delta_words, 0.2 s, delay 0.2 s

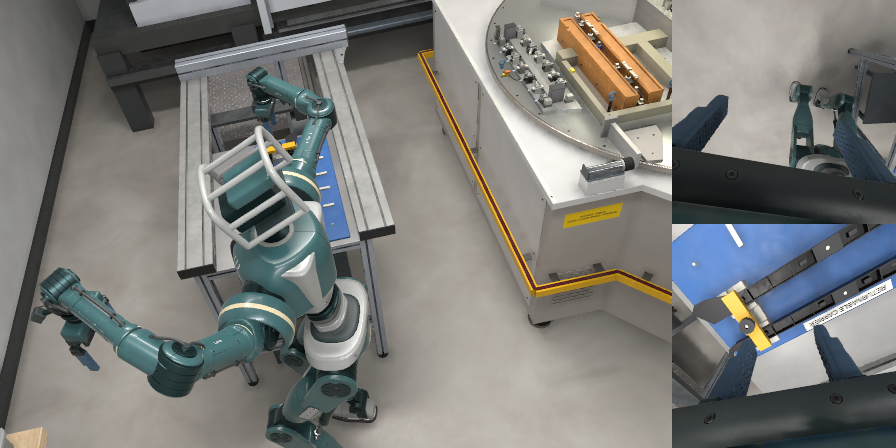R -416 1345 1736, 1 100 -2, -12 -1 -99, 60. L -678 1113 735, 0 100 0, 12 0 99, 110. Base. Camera 1560, -10 73 68, 99 14 0

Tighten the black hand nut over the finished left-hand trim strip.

done
